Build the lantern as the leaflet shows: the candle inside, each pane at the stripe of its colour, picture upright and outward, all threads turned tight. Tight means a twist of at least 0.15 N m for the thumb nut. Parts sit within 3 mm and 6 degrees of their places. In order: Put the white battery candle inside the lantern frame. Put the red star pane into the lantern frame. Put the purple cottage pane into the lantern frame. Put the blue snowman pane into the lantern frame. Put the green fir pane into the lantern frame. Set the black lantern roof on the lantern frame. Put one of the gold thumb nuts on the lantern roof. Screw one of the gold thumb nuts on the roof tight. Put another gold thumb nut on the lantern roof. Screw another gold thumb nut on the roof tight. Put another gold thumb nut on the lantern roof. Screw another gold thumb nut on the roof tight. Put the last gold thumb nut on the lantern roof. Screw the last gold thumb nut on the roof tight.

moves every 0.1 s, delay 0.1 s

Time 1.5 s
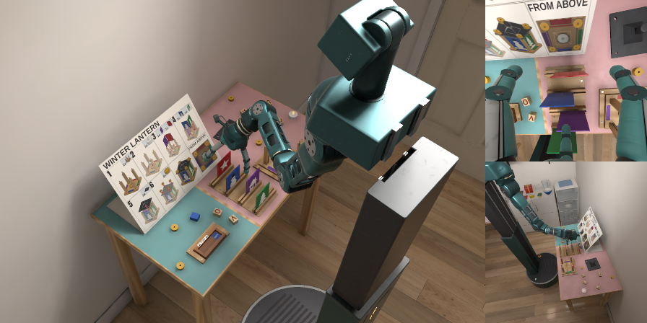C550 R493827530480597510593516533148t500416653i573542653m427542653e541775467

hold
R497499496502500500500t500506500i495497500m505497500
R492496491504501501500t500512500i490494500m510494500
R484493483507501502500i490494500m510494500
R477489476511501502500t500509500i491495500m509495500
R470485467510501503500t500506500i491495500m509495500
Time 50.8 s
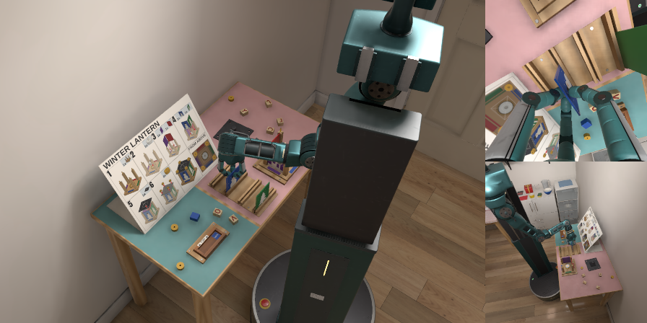C550 R495839520500600500489500401007t500490653i512507652m490506653e558776492

Rt500501499i499499499m502499499
Rt500506496i491495495m508495494
Rt500512492i484491489m515491488
R500499500t500516490i479488486m520489485
R500492500i481489487
R500484500
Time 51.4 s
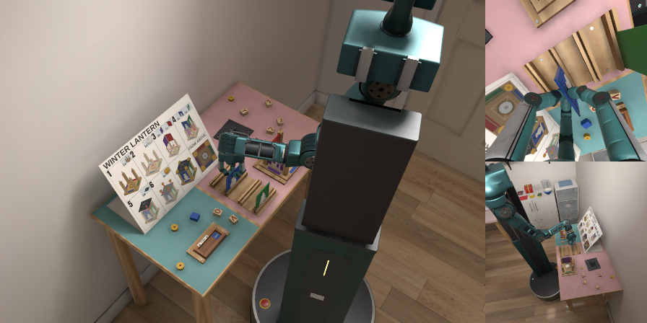C550 R495839520500600500489500401000t500493652i510506652m494503651e558776492

R500474500
R502467501501500501500
R511463504503499506500
R524464508505498511500
R537467513508497514500
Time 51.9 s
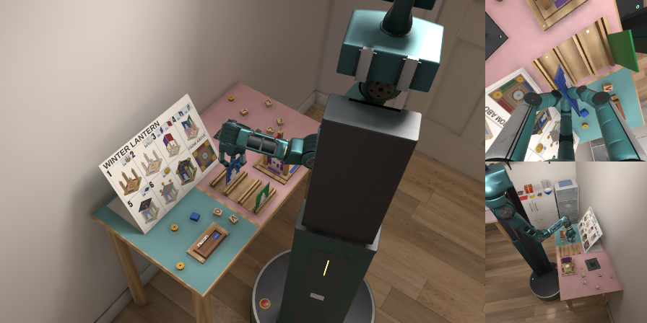C550 R496825521497600502489501401000t500493651i509505652m494503651e561777491

R544469516509497515500
R547471518509498512500
R547472518508499508500
R546476519506499502500
R547481520503500497500
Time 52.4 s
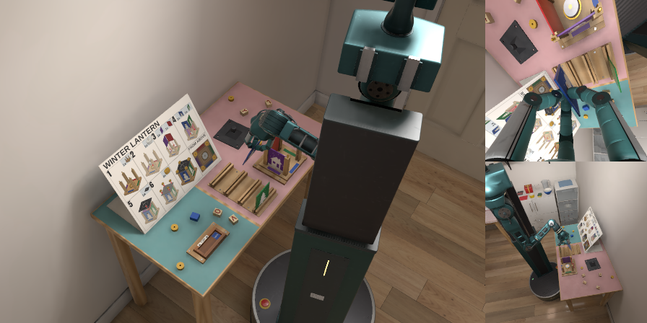C550 R515810528476596514492512401000t500493651i509505651m494503651e588782486

R549487521498502492500
R549491521494503487500
R545495521489503484500
R539499519487503484500
R528506514488503487500
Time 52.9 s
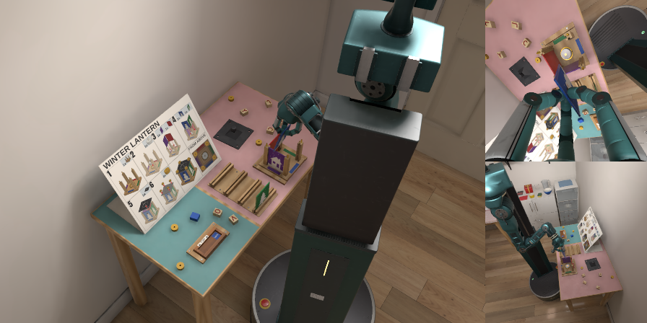C550 R542802539490599509491508401000t500493651i509505651m494503651e592782484

R518513509492502490500
R509515504
R503514501
R500509499
hold
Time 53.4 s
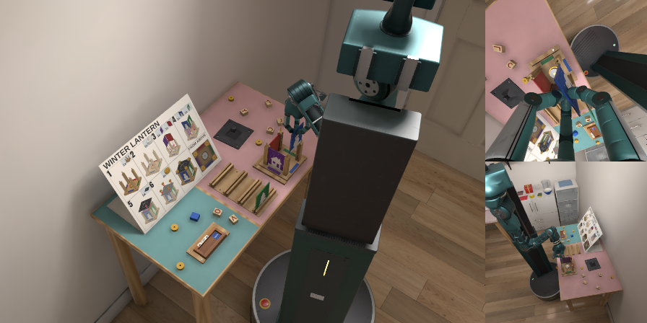C550 R551808543504600497489497401000t500493651i509505651m494503651e589782487

hold
hold
hold
hold
hold
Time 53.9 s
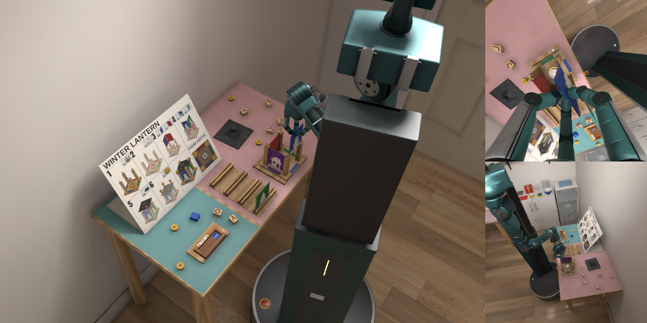C550 R551809543504600497489498401000t500493651i509505651m494503651e589782486

R500500500501501501500
R500501501
R500502501501500501500
hold
R500503500
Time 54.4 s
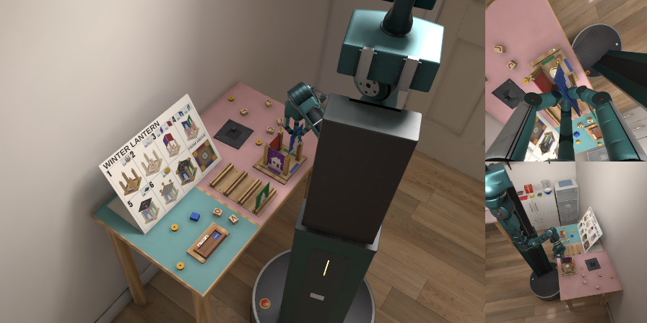C550 R551809543502600499488499401000t500493651i509505651m494503651e590782486

R500504500
R500506499
R500507499
R500508500
R501507500
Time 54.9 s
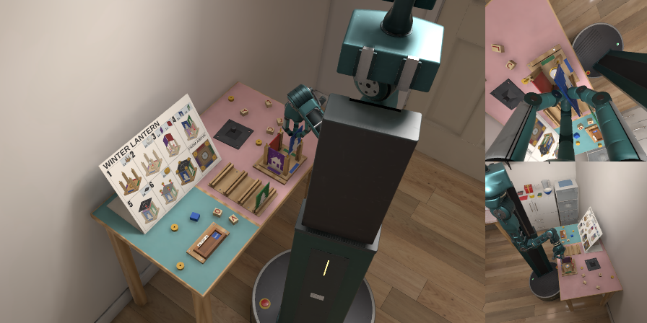C550 R551812543502600499488499401000t500493651i509505651m494503651e591782484

R500504500m518490487
R500502500
hold
hold
R500506500
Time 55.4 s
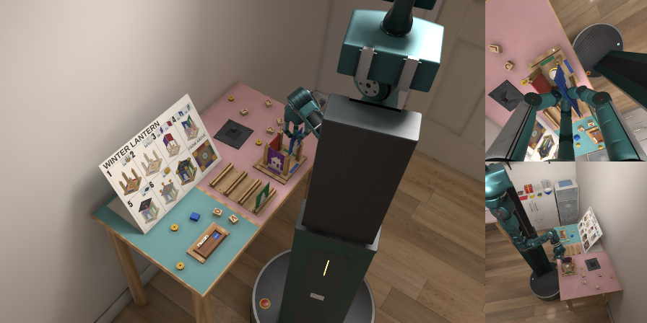C550 R551814543502600499488499401000t500493651i509505651m494503651e591782484

R500514500
R500524500
R501529500
R501532500
R500532500
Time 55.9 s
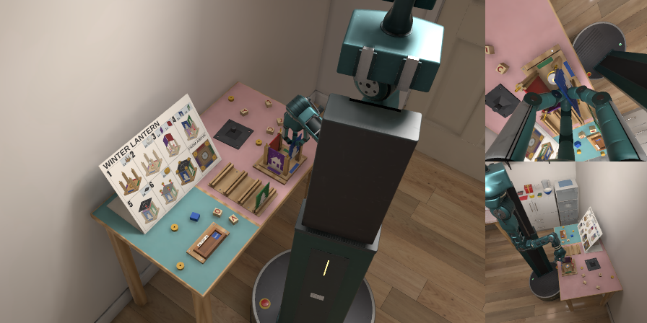C550 R551822543503600498489499401000t500493651i509505651m494503651e593782482

R500527499
R500520499
R500514500
R501510500
R501505500
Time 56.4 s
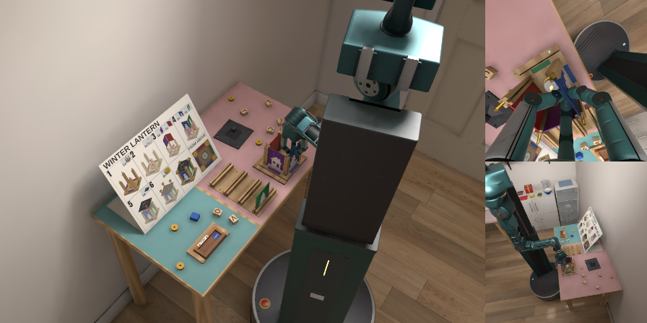C550 R551835543502600498488499401000t500493651i509505651m494503651e595781480

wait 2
Rt500511494i486492491m514492491
Rt500504498i495497497m505497497
Rt500499500i501500500m499500500
Rt500499500m499501500
Rt500498500i501501500m499501500
Rt500498500i502501500m498501500
Rt500493500i505503500m494503500
Rt500485500i510506500m487508500
R500500500t500484500m485509500
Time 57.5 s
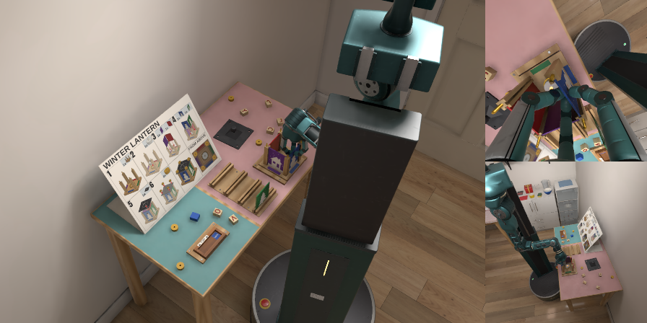C550 R551836543502600499488499401007t500489652i513507652m491505652e595781480

Rt500491501i505503501m491505501
Rt500498501m497502501
hold
hold
hold
hold
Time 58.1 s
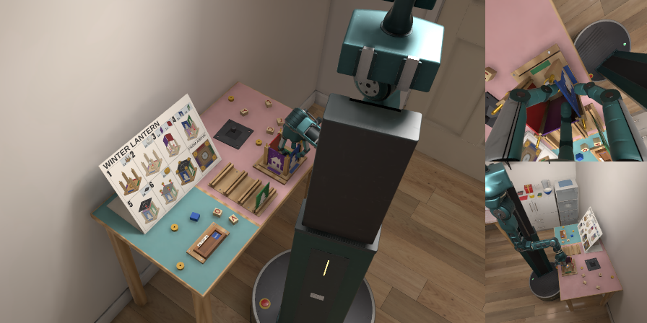C550 R551836543502600499488499401030t500476653i521512653m480511652e595781480

Rm499501501
R500499500
R500492500
R500483500
R499472500
R498467497501501501500
R491473486507501507500
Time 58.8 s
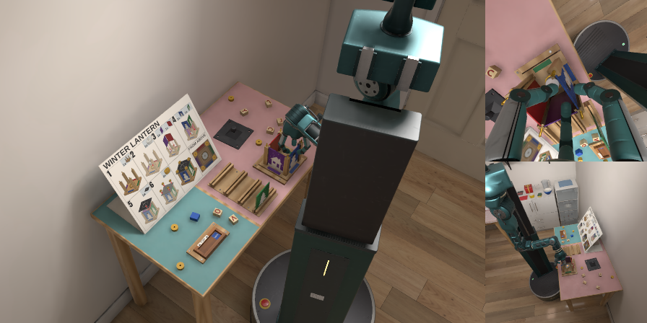C550 R551830543502600499488499401031t500476653i520512653m479512653e595781480

R484486472512500513500
R476497459513499516500
R472504453509499516500
R468507452503499511500
R466507453496499505500
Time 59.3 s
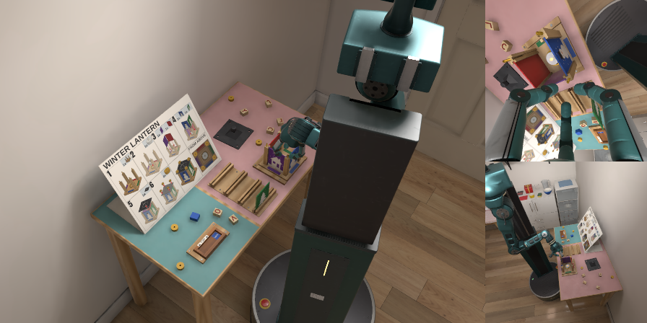C550 R541823528482597516487513402031t500476653i520512653m479512653e610779478

R464506454491499496500
R465506455489500488500
R470507461490500484500
R477509469491500483500
R488513482494500489500
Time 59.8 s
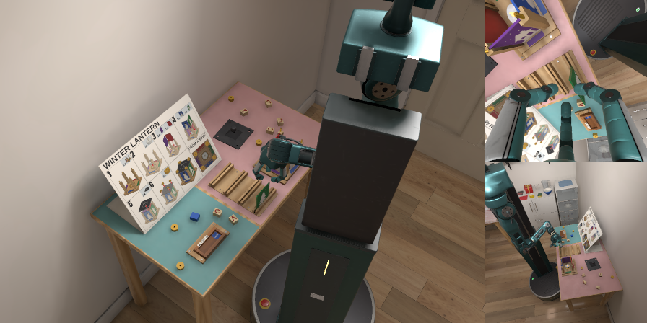C550 R525826506490599505488504401031t500476653i520512653m479512653e593782487

R496514493497500495500
R501511499
hold
hold
hold
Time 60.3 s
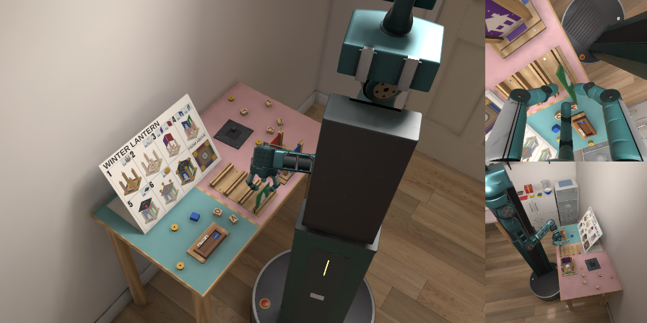C550 R522831501501600500488500401031t500476653i520512653m479512653e585782486

hold
hold
R500500501
hold
R500501500
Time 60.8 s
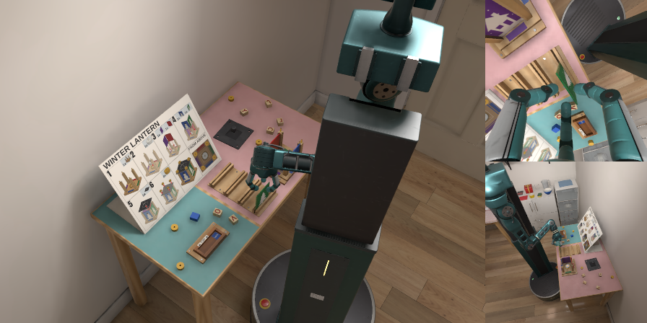C550 R522831501501600500488500401031t500476653i520512653m479512653e585782486

R499507499
R499514499500500501500
R499518500
R500517500
R500510500
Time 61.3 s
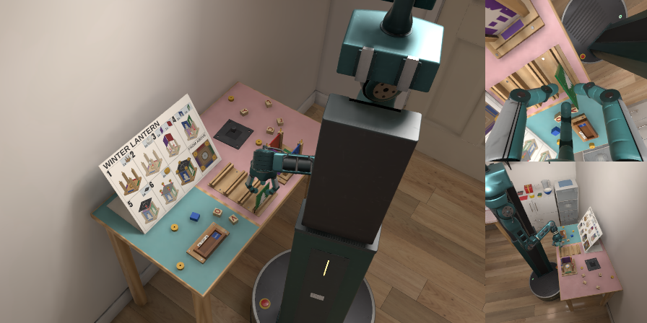C550 R521836501500600500488500401031t500476653i520512653m479512653e585782486

R500504500
hold
hold
Rt500504500i497498500m503498500
Rt500506500i495497500m505497500
Rt500506500m506497500
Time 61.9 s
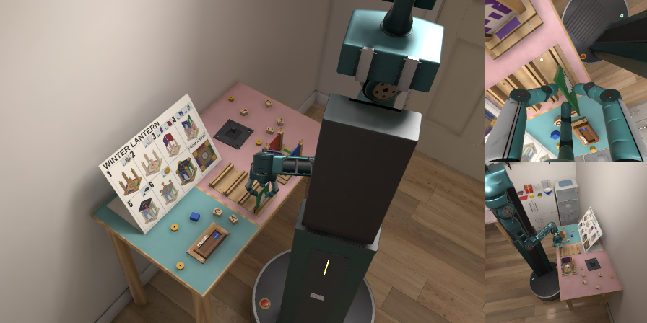C550 R521839501500600500488500401031t500476653i520512653m479512653e586782486

Rt500506499i495497499m506497499
Rt500506499i495497499m506497499
Rt500506500i495497500m505497500
Rm504497500
Rt500504500i496498500m504497500
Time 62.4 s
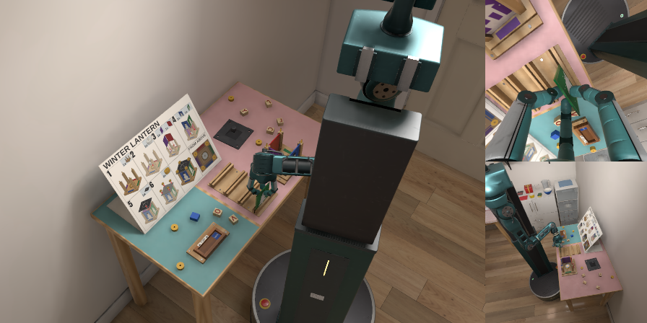C550 R521839501500600500488500401011t500487652i513507652m488507653e586782486

Rt500505500i495497500m505497500
Rt500505500i497498500m505497500
Rt500505500i499500500m501499500
Rt500504497i494496496m505497496
Rt500509494i486492491m513493491
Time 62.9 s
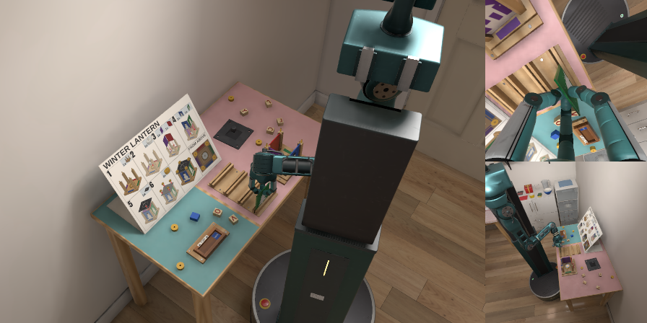C550 R521839501500600500488500401004t500492654i511506654m492505654e586782486

Rt500514491i479488486m519489486
R500498500t500515490i478487485m519489486
R500492500501500501500t500515491m519489486
R501484500501500503500m519489487
R501475500501500506500
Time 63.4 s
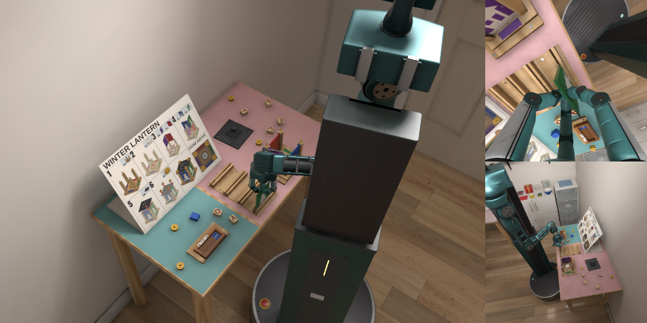C550 R521837501499600501488500401000t500493651i509505652m494503651e586782486

R501469501502502509500
R503471504502511514500
R506477508502521518500
R509484512500531523500
R510488515498538526500
